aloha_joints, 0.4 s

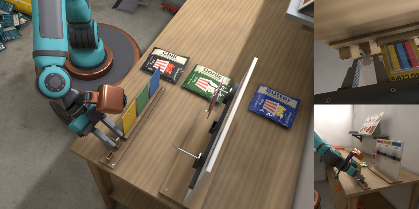R joints 3 3 120 68 45 -102, 734 108 55, 49 63 -60, -79 61 0, 28. Camera 1066 125 730, -53 15 -83, 17 98 7
[0.058, 0.052, 2.090, 1.194, 0.785, -1.782, 0.25]

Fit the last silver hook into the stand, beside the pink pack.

[0.055, 0.056, 2.090, 1.199, 0.781, -1.786, 0.25]
